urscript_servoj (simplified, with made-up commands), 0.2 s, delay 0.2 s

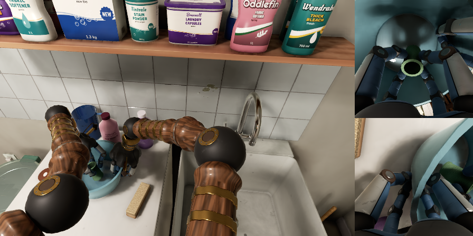R joints 21 98 -123 76 127 -48 -13, 785 -30 941, -3 34 -94, 65 72 24, 11, tips 0 -17 179, 12 0 180, 0 14 180, -15 0 180. L joints -44 89 102 77 -85 -88 77, 775 81 984, -9 -20 -98, 36 -92 16, 43, tips 0 28 179, 33 0 179, 0 -34 178, -30 0 178. Torso joints 384. Camera 236 -269 1740, 75 -3 -66, -2 -100 1
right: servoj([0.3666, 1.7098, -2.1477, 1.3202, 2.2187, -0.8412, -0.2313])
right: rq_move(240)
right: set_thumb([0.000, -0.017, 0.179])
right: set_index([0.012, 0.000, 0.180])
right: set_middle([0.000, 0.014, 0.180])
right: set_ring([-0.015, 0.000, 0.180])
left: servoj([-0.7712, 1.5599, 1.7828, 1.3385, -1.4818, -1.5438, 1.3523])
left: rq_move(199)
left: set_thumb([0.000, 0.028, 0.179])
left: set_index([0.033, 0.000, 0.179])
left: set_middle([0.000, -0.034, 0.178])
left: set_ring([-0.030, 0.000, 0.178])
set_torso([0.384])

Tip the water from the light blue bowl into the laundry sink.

right: rq_move(255)
right: set_thumb([0.000, 0.001, 0.170])
right: set_index([-0.010, 0.000, 0.164])
right: set_middle([-0.001, -0.010, 0.164])
right: set_ring([0.011, 0.000, 0.165])
left: servoj([-0.7719, 1.5603, 1.7827, 1.3401, -1.4815, -1.5437, 1.3514])
left: rq_move(218)
left: set_thumb([0.000, 0.019, 0.175])
left: set_index([0.021, 0.000, 0.173])
left: set_middle([0.000, -0.021, 0.173])
left: set_ring([-0.021, 0.000, 0.174])
